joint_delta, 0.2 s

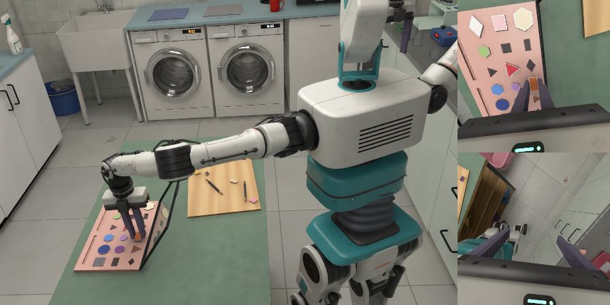R joints -2 131 36 106 -41 102 -144, 315 -307 392, 0 0 -100, 0 -100 0, 128. L joints 46 105 -74 82 106 -70 -50, 236 665 28, -7 -5 -100, -42 -90 7, 21. Torso joints 396. Base. Camera -816 691 963, 79 -27 -55, -37 -92 -8

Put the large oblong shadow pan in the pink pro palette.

L501520482530501544507479 B500500500
